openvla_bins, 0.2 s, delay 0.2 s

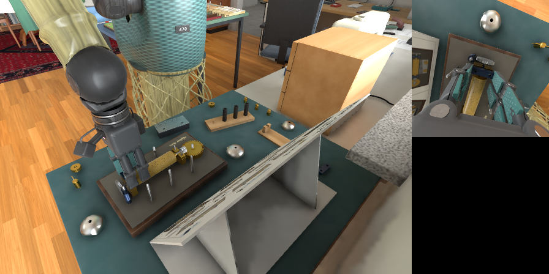R -169 76 501, 1 76 65, -67 -47 57, 43. Base. Camera 470, -1 -76 -65

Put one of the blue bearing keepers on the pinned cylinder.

128 130 130 128 128 128 78 128 128 128
